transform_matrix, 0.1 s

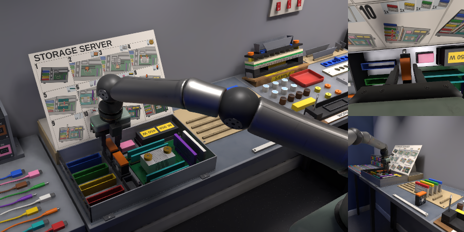R 647 436 57, 14 0 -99, 1 -100 0, 37. Camera -227 790 825, 68 -46 -57, -53 -85 4
matrix: 0.991 0.006 0.137 0.647 0.006 -1.000 0.000 0.436 0.137 0.001 -0.991 0.057; gripper: 0.037

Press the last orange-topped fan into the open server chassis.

matrix: 0.990 0.006 0.138 0.645 0.006 -1.000 0.001 0.429 0.138 0.000 -0.990 0.084
